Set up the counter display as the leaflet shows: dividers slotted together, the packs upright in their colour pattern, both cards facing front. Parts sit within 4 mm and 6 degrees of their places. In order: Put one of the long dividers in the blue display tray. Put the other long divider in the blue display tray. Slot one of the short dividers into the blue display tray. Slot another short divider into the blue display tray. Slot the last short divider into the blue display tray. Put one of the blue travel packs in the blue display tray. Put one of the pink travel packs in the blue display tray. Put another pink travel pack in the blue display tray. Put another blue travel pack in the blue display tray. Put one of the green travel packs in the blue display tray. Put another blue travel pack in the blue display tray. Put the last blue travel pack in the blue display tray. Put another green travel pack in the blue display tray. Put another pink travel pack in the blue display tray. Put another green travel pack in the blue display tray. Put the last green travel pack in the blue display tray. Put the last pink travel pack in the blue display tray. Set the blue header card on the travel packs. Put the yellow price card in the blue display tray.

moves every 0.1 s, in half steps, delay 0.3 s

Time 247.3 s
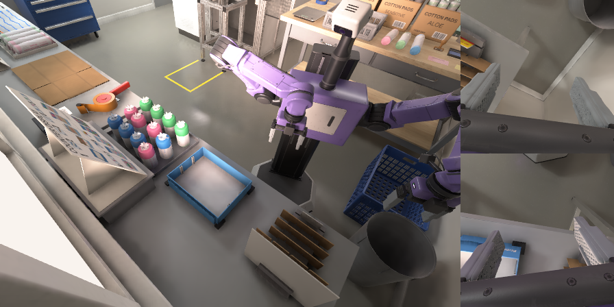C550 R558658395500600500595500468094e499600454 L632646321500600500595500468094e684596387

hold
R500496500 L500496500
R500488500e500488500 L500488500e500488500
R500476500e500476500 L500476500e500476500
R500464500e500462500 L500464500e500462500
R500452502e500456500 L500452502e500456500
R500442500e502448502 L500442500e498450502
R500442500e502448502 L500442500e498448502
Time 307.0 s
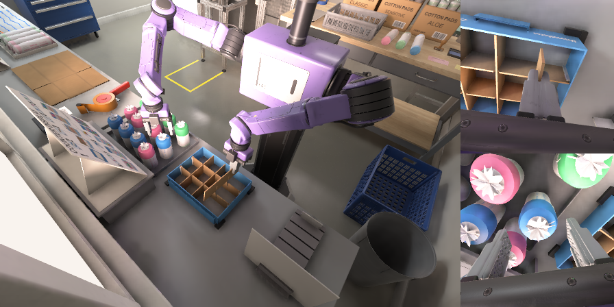C550 R436666412500600500600500509075e439584491 L510675373492599490577500436002e576571349

L500512500504500496500e499520490
L502510500506500496500e499516492
L502510502506500496500e496512496
L502508502506500494500
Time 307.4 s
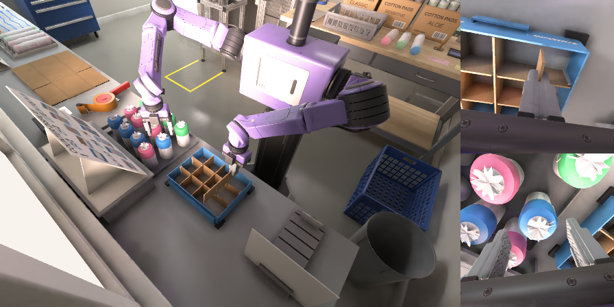C550 R436666412500600500600500509075e439584491 L510678373495600493577500436002e575574348

L500508500504500494500
L500508498504500494500
L498510498504500496500
L498506498504500498500
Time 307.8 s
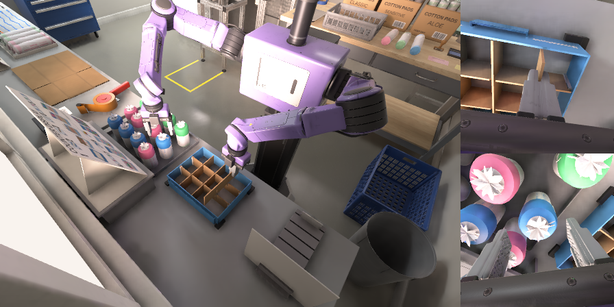C550 R436666412500600500600500509075e439583491 L510679373497600497577500436002e575576347

hold
hold
hold
L500518500
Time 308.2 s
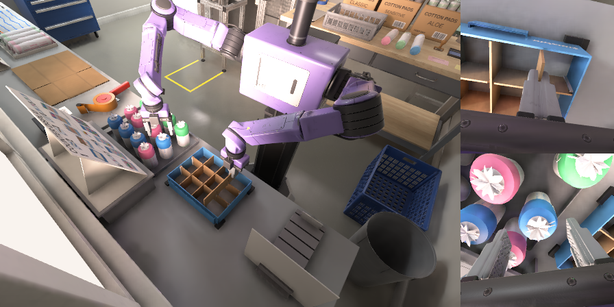C550 R436666412500600500600500509075e439583491 L510681373500600499577500436002e574578347

R500504500 L500538500
R500526498 L500552500e482532499
R500552496 L500550500500500500500e484536497
R502564498 L500540500
R500562500 L500528498
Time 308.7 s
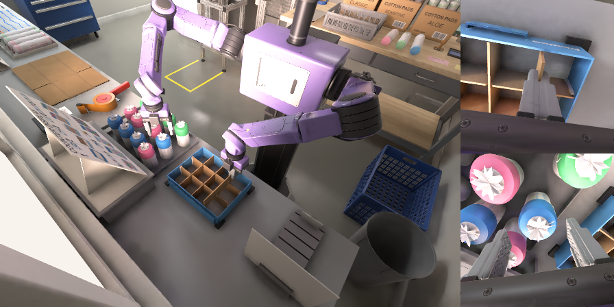C550 R436666412500600500600500509075e439583491 L510684373500600500577500436002e573580347

R500548500 L500514500500500500500
R502534500
R502518500
hold
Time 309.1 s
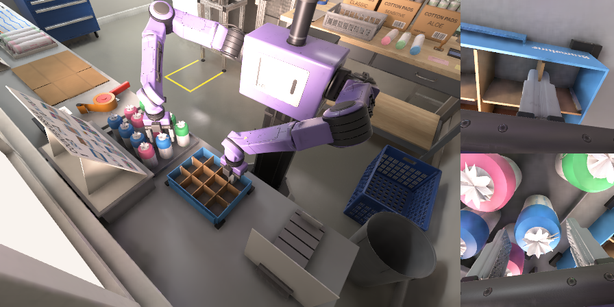C550 R436676411500600500600500509075e437586487 L510692373500600500577500436002e571585346

hold
R500500500500500500481 L500502500500500500522
hold
L502502500
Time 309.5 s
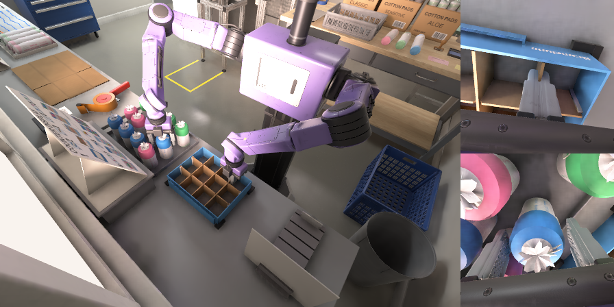C550 R436681411500600500600500509075e437587485 L510692373500600500577500436002e570586346

hold
R500494500 L500494500
R500462500500500500495e503494516 L500470500
R502426498e506486523 L500440498500500500521
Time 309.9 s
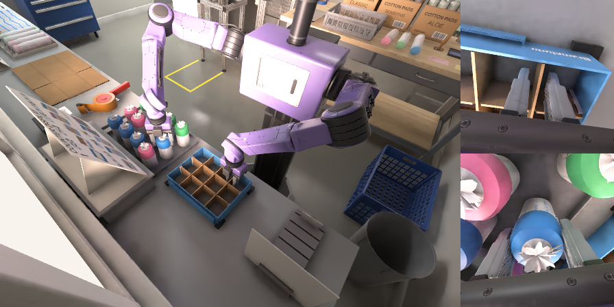C550 R436681411500600500600500509060e437587485 L510693373501600500577500436024e570586346

R515402485 L505418490500504502500
R533400466 L510412479500512502500
R553426440 L517420459500522504500e566470481
R569458417 L520432443500532506500
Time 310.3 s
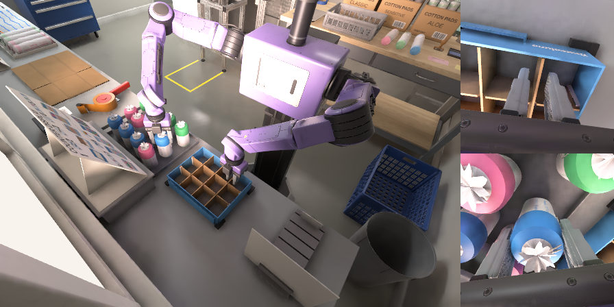C550 R436675411500600500600500509060e438586488 L510688373500600500577500436032e572583346

R579482406e516466397 L523438434501538508500
R584490404e522474393 L523436430499540510500
R583492406e526482398 L525434432499540510500
R583490408e534484398 L525434434499540508500
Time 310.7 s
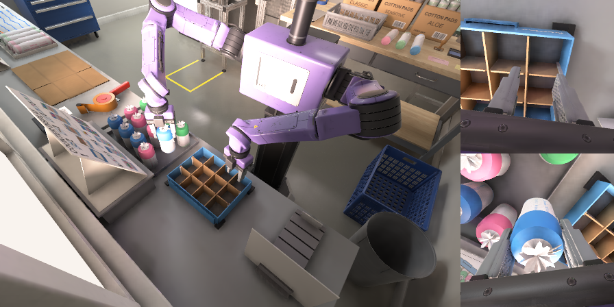C550 R444660402500600500600500509060e440577480 L513672367497600500568502427045e583576343

R583490406e540490401 L525434434499540508500
R582492404e546496401 L525434432499540508500
R582494404e550502403 L525436430499540510500
R581494406e555506408 L525440432497540510500
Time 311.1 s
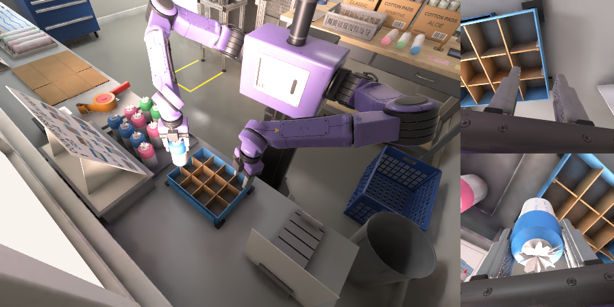C550 R460659384500600501600500509060e445572460 L517660354491600501546505411045e600576340

R581492406e561512410 L525446434497540508500
R581492406e567518413 L525452432499540508500
R581492406e571522417 L526458428499540508500
R577496412e572528425 L528466420499540510500
